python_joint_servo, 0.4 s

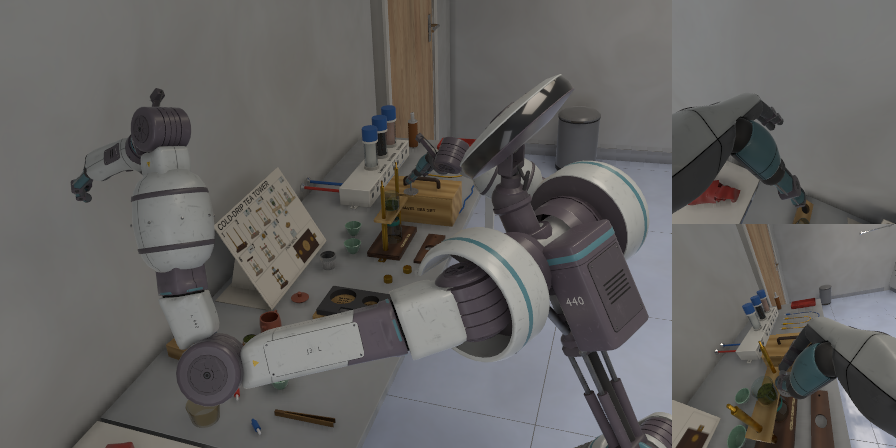R joints 59 55 -20 116 20 -85 114, 796 -440 253, 67 23 -71, 32 -95 0, 0, tips 21 44 153, 25 72 155, 9 56 78. L joints 98 52 -11 101 41 -109 77, 756 506 602, 54 -33 -77, -53 -85 0, 119, tips 21 14 152, 30 -130 154, 6 -130 154. Torso joints 409. Base. Camera -566 1073 1189, 67 -58 -47, -69 -72 -8
right.servo_j([1.037, 0.967, -0.348, 2.024, 0.346, -1.483, 1.989])
right.gripper.move(0.000)
right.move_thumb(0.021, 0.044, 0.153)
right.move_index(0.025, 0.072, 0.155)
right.move_middle(0.009, 0.056, 0.078)
left.servo_j([1.706, 0.907, -0.194, 1.771, 0.720, -1.907, 1.351])
left.gripper.move(0.119)
left.move_thumb(0.021, 0.014, 0.152)
left.move_index(0.030, -0.130, 0.154)
left.move_middle(0.006, -0.130, 0.154)
torso.move(0.409)
base.move(0.000, 0.000, 0.000)

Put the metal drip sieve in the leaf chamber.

right.servo_j([1.062, 0.943, -0.367, 2.002, 0.329, -1.487, 1.980])
right.move_thumb(0.024, 0.057, 0.149)
right.move_index(0.027, 0.059, 0.150)
left.servo_j([1.706, 0.907, -0.194, 1.770, 0.720, -1.905, 1.351])
left.move_thumb(0.021, 0.013, 0.152)
